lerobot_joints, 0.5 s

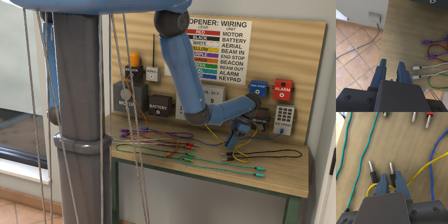R joints 32 16 79 11 -114 -150, 426 -383 46, -19 33 -93, 86 52 1, 19. L joints 26 -16 140 10 -103 -21, 367 311 185, 39 0 -92, 0 -100 0, 26. Torso joints 778. Base. Camera -986 -597 699, 89 32 -34, 35 -94 3
{"right_j1.pos": 31.7, "right_j2.pos": 16.1, "right_j3.pos": 78.7, "right_j4.pos": 11.2, "right_j5.pos": -114.0, "right_j6.pos": -150.2, "right_grip.pos": 20, "left_j1.pos": 25.8, "left_j2.pos": -15.5, "left_j3.pos": 139.8, "left_j4.pos": 10.1, "left_j5.pos": -103.4, "left_j6.pos": -21.4, "left_grip.pos": 27, "t1.pos": 778.3, "forward.pos": 0.0, "left.pos": 0.0, "turn_left.pos": 0.0}

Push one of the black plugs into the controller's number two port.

{"right_j1.pos": 31.6, "right_j2.pos": 16.7, "right_j3.pos": 73.1, "right_j4.pos": 11.0, "right_j5.pos": -109.9, "right_j6.pos": -150.8, "right_grip.pos": 20, "left_j1.pos": 25.8, "left_j2.pos": -15.5, "left_j3.pos": 139.8, "left_j4.pos": 10.1, "left_j5.pos": -103.4, "left_j6.pos": -21.5, "left_grip.pos": 27, "t1.pos": 778.3, "forward.pos": -0.1, "left.pos": 0.1, "turn_left.pos": 0.0}
